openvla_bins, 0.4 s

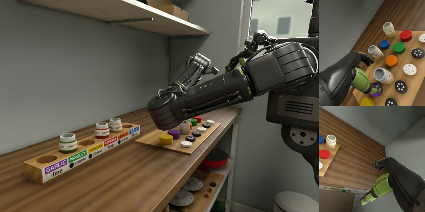R 426 -171 1237, -1 98 21, -70 -16 69, 96, tips 15 -12 123, 21 106 124, 4 106 125, -13 107 122, -28 104 102. L 103 13 970, -3 98 20, 52 19 -83, 69, tips 15 -4 125, 24 -89 126, 6 -89 126, -10 -40 66, -21 -39 60. Base. Camera 333, 2 -98 -21

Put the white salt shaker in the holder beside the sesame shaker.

128 128 128 128 128 128 255 128 128 128 128 128 128 128 128 128 128 128 128 128 128 128 134 128 129 128 128 128 184 128 128 128 128 128 128 128 128 128 128 128 128 128 128 128 128 128 128
